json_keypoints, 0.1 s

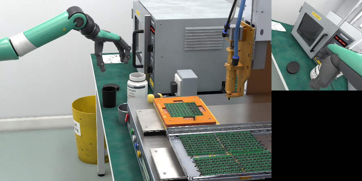R 613 141 149, 19 4 -98, 87 46 19, 82, tips 21 7 153, 30 109 155, 6 109 154. Camera 446 -1619 702, 14 92 -36, 99 -14 0
{"arm": {"points": [589.4, 135.8, 266.2, 568.5, 117.5, 138.9, 656.7, 163.9, 158.3], "thumb": [21.5, 6.9, 153.1], "index": [29.8, 108.8, 154.8], "middle": [5.9, 109.0, 154.5]}}

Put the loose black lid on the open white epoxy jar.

{"arm": {"points": [606.5, 185.3, 241.8, 575.0, 155.8, 118.7, 653.5, 220.5, 125.4], "thumb": [21.6, 7.4, 153.0], "index": [29.8, 109.0, 154.8], "middle": [5.9, 109.2, 154.5]}}
